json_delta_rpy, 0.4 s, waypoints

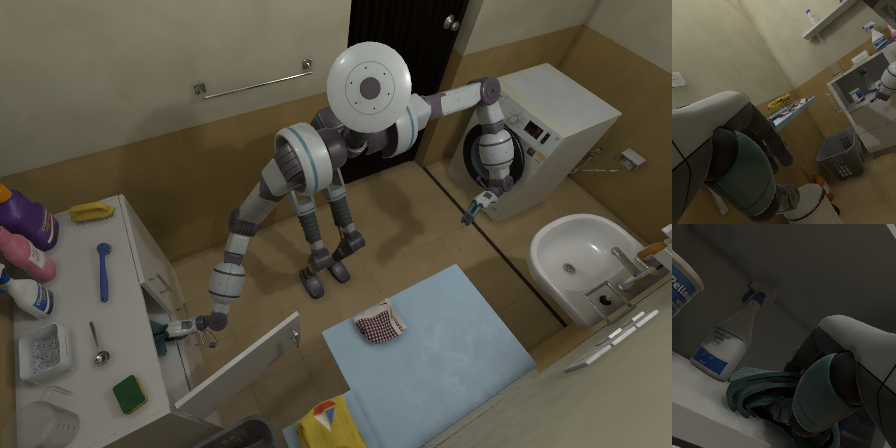R 91 -913 535, -27 -82 -51, -15 -48 86, 3, tips 23 48 152, 30 73 155, 6 70 154. L 413 506 766, 15 -63 -76, -21 74 -65, 24, tips 21 -36 153, 30 -80 154, 6 -81 154. Base. Camera 813 -607 2055, -45 36 -82, 55 83 6

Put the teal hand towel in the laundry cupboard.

{"right": {"position": {"x": -19.5, "y": -15.3, "z": -1.6}, "rotation": {"roll": 2.1, "pitch": -0.7, "yaw": 0.0}, "grip": 0.00, "thumb": {"thumb_x": 0.9, "thumb_y": 23.0, "thumb_z": -9.3}, "index": {"index_x": -0.9, "index_y": -18.5, "index_z": -6.9}, "middle": {"middle_x": 0.4, "middle_y": -6.8, "middle_z": -3.0}}, "left": {"position": {"x": -0.1, "y": 0.0, "z": 0.0}, "thumb": {"thumb_x": -0.1, "thumb_y": -0.1, "thumb_z": 0.0}, "index": {"index_x": 0.0, "index_y": -0.6, "index_z": -0.1}}, "base": {"forward": -0.1, "left": 0.0, "turn_left": 0.0}}
